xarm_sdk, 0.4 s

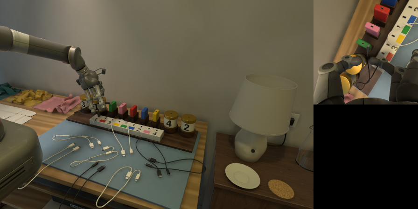R 760 203 164, 37 -28 -89, -87 -44 -22, 19, tips 0 -22 157, 30 125 157, 0 20 160, -30 124 157. Base. Camera -70 -422 627, 84 30 -45, 35 -93 4
arm.set_servo_cartesian([760.0, 203.2, 164.1, -166.1, -24.1, -68.6])
arm.set_gripper_position(105)
arm.move_thumb(0.0, -22.5, 157.5)
arm.move_index(30.3, 124.7, 156.8)
arm.move_middle(0.0, 19.6, 160.1)
arm.move_ring(-30.3, 124.2, 157.1)
base.move(0.0, 0.0, 0.0)

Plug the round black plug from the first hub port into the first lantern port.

arm.set_servo_cartesian([766.0, 191.9, 138.3, -163.9, -24.7, -73.8])
arm.set_gripper_position(103)
arm.move_thumb(0.0, -22.3, 157.8)
arm.move_middle(0.0, 19.3, 160.1)
arm.move_ring(-30.3, 124.5, 156.8)
base.move(0.1, 0.0, 0.0)
